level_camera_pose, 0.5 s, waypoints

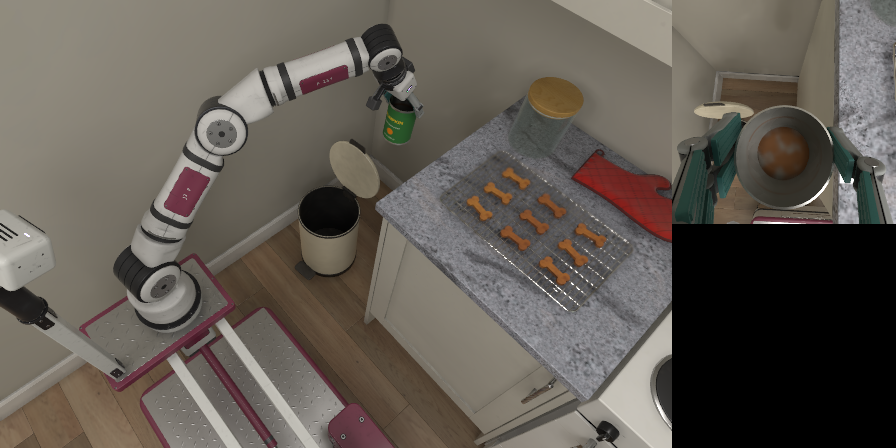R 184 807 859, 35 88 32, 69 -1 -72, 74. Camera 1872, 1 85 53, 100 -2 0
R546702465535588532569499428074

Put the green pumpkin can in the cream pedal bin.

R520718493526593527575499434064
